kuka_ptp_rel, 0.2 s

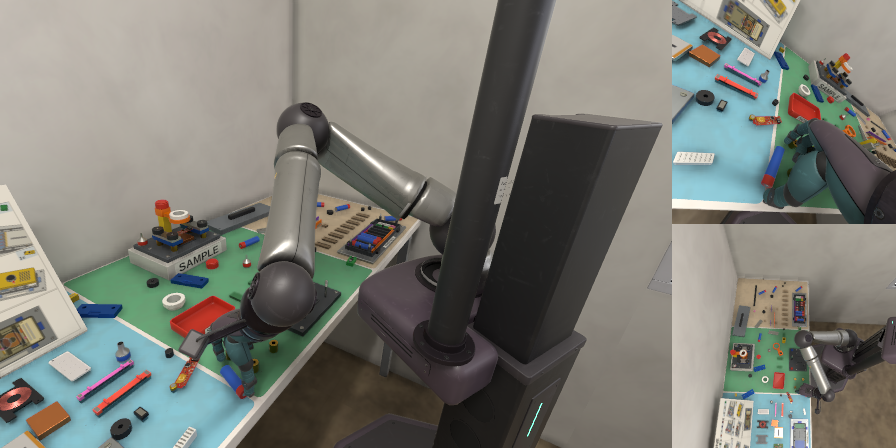R joints -43 65 74 114 -96 95 141, 123 420 33, 0 0 -100, 98 22 0, 51, tips 15 2 125, 15 92 125, 6 44 74, -10 40 66, -21 39 60. Torso joints 618. Base. Camera -301 518 487, 77 -50 -41, -52 -85 6

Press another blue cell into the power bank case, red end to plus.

PTP_REL {A1 -0.42, A2 0.54, A3 -1.06, A4 0.04, A5 -0.69, A6 -0.57, A7 0.65}
